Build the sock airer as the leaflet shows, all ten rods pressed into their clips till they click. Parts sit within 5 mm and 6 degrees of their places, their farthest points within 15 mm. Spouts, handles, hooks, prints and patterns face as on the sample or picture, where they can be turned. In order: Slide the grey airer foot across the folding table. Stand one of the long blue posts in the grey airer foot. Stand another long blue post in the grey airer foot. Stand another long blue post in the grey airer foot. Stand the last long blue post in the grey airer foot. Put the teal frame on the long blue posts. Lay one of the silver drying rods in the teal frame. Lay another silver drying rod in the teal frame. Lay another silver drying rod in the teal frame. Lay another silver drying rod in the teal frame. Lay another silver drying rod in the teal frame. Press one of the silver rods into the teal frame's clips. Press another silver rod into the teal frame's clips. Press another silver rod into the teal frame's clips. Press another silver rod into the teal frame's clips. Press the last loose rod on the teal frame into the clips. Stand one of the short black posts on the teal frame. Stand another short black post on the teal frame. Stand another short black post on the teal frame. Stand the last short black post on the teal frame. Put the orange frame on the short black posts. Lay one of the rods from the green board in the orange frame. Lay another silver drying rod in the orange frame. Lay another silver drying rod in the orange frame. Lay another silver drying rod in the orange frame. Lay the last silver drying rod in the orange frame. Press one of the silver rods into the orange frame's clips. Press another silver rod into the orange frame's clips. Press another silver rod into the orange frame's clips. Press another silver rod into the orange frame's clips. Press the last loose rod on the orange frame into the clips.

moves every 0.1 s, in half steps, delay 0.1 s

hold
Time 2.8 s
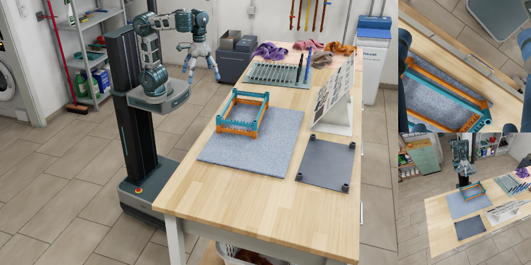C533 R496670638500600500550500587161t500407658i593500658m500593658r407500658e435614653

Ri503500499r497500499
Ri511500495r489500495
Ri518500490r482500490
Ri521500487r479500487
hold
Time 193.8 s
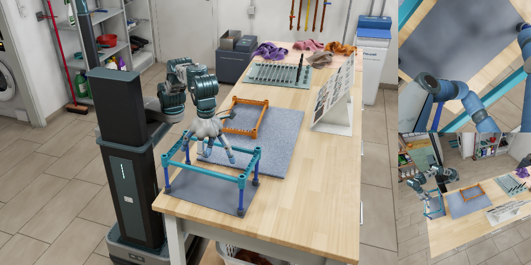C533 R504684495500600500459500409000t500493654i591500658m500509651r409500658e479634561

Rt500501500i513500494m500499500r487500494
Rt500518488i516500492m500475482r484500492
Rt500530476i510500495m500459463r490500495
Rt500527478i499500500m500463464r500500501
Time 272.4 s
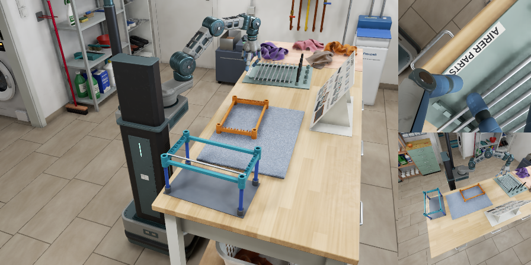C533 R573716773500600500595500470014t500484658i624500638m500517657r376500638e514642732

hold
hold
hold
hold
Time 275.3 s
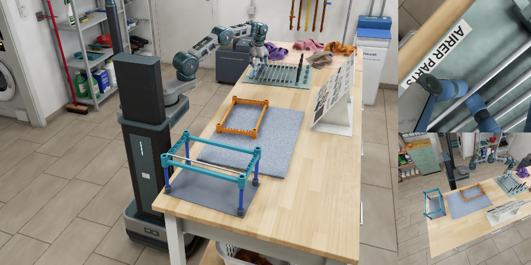C533 R585727776500600500595500470002t500493656i621500641m500514656r379500641e525657735

Ri493500505r507500506
Rt500512493i493500505r507500505
Ri493500505r508500506
hold
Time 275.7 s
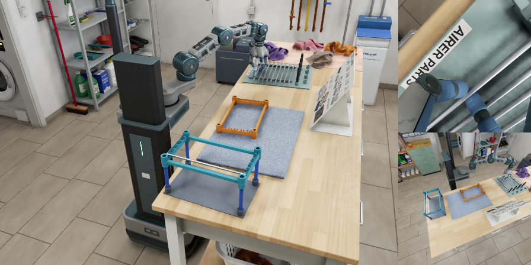C533 R585727776500600501595500470002t500493656i617500644m500514656r382500644e525657735

R500490500i493500505
R500474500
R499460495500502500500
R495456481500506500500
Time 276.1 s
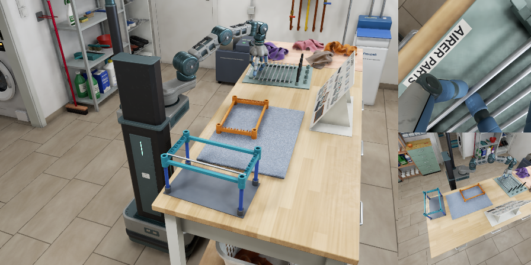C533 R585723775500600501595500470002t500493656i617500644m500514656r383500644e525656734

R490458457500512500500
R482464427500518500500
R477470404500522500500t500511493i493500505m500478486r507500505
R473476390499522502500
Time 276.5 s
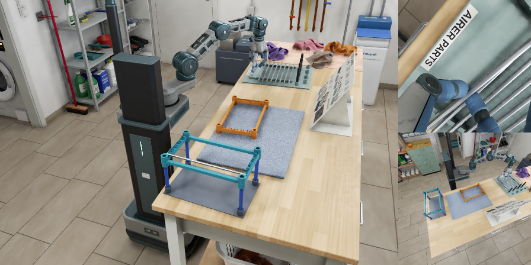C533 R582715764500600501592500460002t500493656i617500644m500514656r383500644e518641727

R472480387499522502500
R473482386499524502500
R472482387497524501500
R472482387497524501500
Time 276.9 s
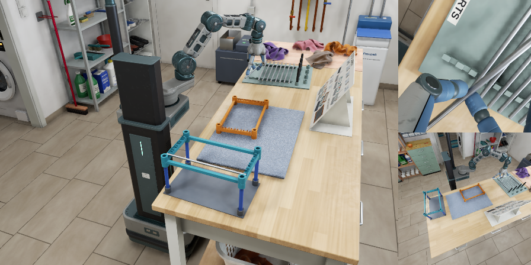C533 R575711741501600501584500445003t500493656i617500644m500514656r383500645e507628715

R472482387499524502500
R473480386499524502500
R475480387499524502500
R474482388499524502500
